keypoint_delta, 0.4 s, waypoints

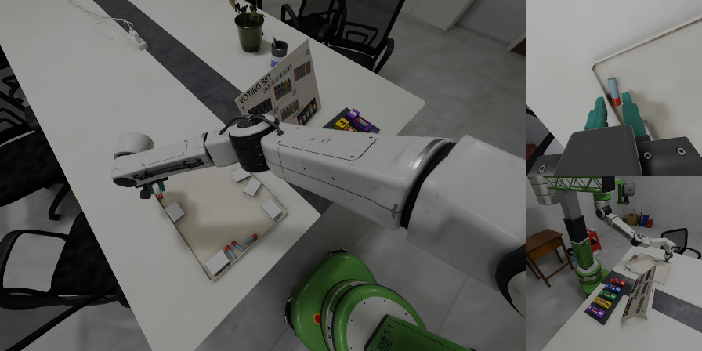R -391 605 229, -24 96 -12, 85 27 44, 24. Base. Head -42 65. Camera 658, 0 91 42, 100 0 0

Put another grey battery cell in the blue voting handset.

R493530498503500499495498495 B500500500 E500499
